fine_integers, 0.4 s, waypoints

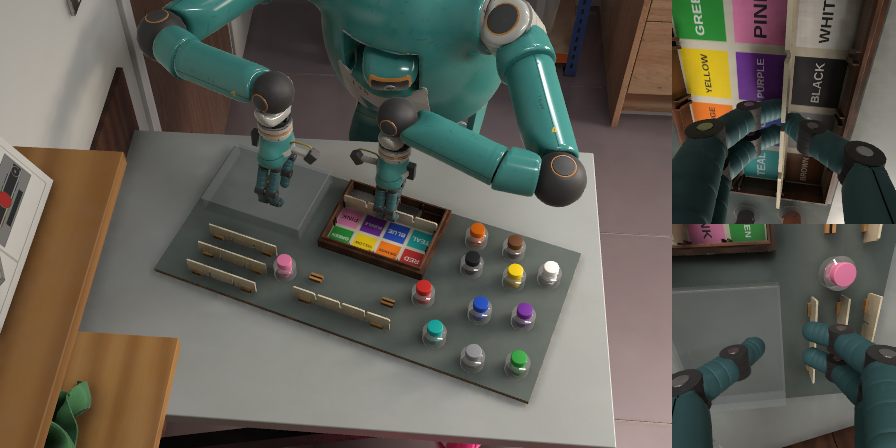R 488 -43 146, 7 1 -100, 99 7 7, 29, tips 0 -24 145, 12 22 146, -12 22 146. L 373 130 49, 10 1 -99, -99 -7 -10, 0, tips 0 7 144, 12 -7 145, -12 -7 145. Base. Camera 1479 630 1577, -53 -30 -79, -45 89 -3
48840,-4349,14647,21100,22567,850,2893,0,-2371,14507,1151,2231,14619,-1152,2231,14619,37302,13009,4887,-22368,20903,-1073,0,0,689,14373,1152,-664,14548,-1152,-672,14550,0,0,0

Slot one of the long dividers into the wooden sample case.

48841,-4331,14651,21100,22567,849,2954,0,-2402,14515,1152,2333,14611,-1151,2333,14611,37258,13098,4485,-22379,20899,-1078,0,0,-1879,12701,1152,1412,13368,-1151,1419,13361,-6,-20,0
